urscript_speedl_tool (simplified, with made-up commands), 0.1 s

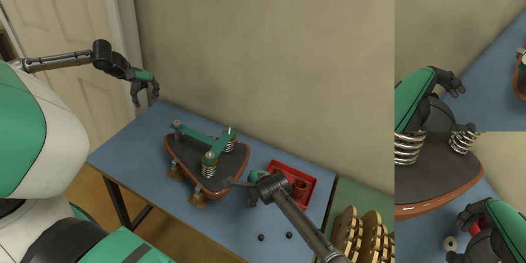R 184 671 425, 1 100 -1, 16 1 99, 40, tips 15 20 124, 24 74 126, 6 74 125, -10 40 66, -22 39 59. L -164 516 699, 0 100 1, -71 0 -71, 50, tips 15 -14 124, 24 -79 126, 7 -79 125, -10 -40 66, -22 -39 60. Base. Camera 1514, 2 69 73, 100 -2 0

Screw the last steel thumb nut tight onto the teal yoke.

right: speedl(in_tool([0.000, 0.004, 0.076, 0.00, 0.00, 0.00]), a=5)
right: rq_move(148)
right: set_thumb([0.000, 0.000, 0.000])
right: set_index([0.000, 0.000, 0.000])
right: set_middle([0.000, 0.000, 0.000])
right: set_ring([0.000, 0.000, 0.000])
right: set_little([0.000, 0.000, 0.000])
left: speedl(in_tool([0.000, 0.000, 0.000, 0.00, 0.00, 0.00]), a=5)
left: rq_move(122)
left: set_thumb([0.000, 0.000, 0.000])
left: set_index([0.000, 0.000, 0.000])
left: set_middle([0.000, 0.000, 0.000])
left: set_ring([0.000, 0.000, 0.000])
left: set_little([0.000, 0.000, 0.000])
set_base([0.000, 0.000, 0.00])
